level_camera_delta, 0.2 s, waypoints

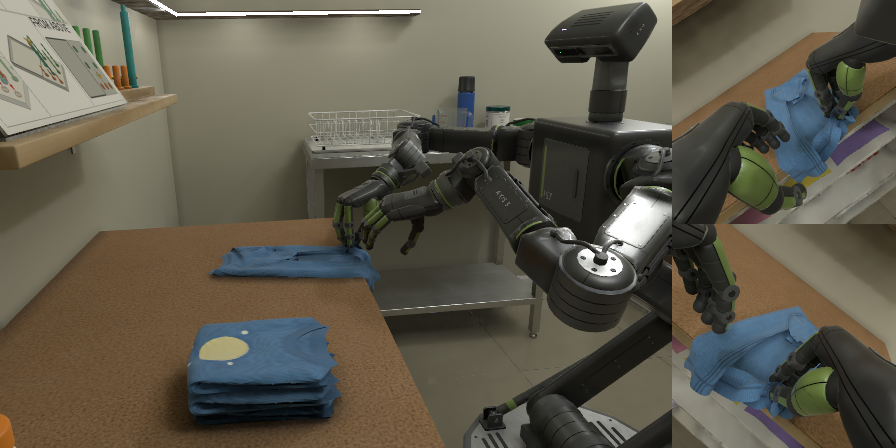R 26 354 1043, -19 95 -24, -89 -27 -37, 0, tips 15 38 125, 22 52 126, 4 53 127, -13 49 122, -28 50 110. L 92 328 951, -28 94 21, 95 30 -7, 52, tips 15 -13 124, 21 -81 125, 4 -80 125, -12 -81 122, -28 -83 109. Base. Camera 1187, -1 29 96, 100 2 0

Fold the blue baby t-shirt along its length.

R500500500500500500534t499480499i499525500m500522499r498529501l499528501 L501501501500499501500t500500500i500500500m500500500r500500500l500501500 B500500500
